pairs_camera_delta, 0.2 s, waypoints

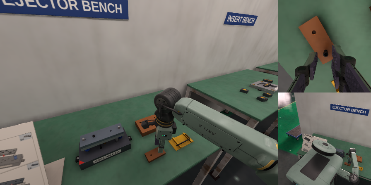R 94 238 471, 0 87 49, 9 -49 87, 24. Base. Camera 495, 0 -87 -49

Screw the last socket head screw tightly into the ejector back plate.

position x=+0 y=+6 z=+4 | base forward=+0 left=+0 turn_left=+0.0
